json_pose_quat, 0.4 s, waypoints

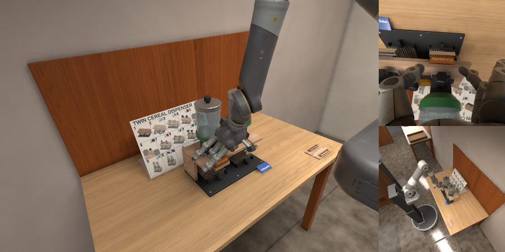R 546 87 185, 37 0 -93, -1 100 0, 83, tips 0 -55 176, 30 123 159, 0 52 178, -30 124 158. Base. Camera 57 524 678, 76 -45 -48, -54 -84 -8
{"arm": {"position": [0.546, 0.087, 0.185], "rotation": [0.190, -0.003, 0.982, 0.000], "gripper": 0.083, "thumb": [0.000, -0.055, 0.176], "index": [0.030, 0.123, 0.159], "middle": [0.000, 0.052, 0.178], "ring": [-0.030, 0.124, 0.158]}, "base": [0.000, 0.000, 0.000]}

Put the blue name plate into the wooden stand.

{"arm": {"position": [0.546, 0.088, 0.185], "gripper": 0.084, "thumb": [0.000, -0.055, 0.175], "index": [0.030, 0.125, 0.157], "ring": [-0.030, 0.125, 0.157]}, "base": [-0.011, 0.000, 0.000]}
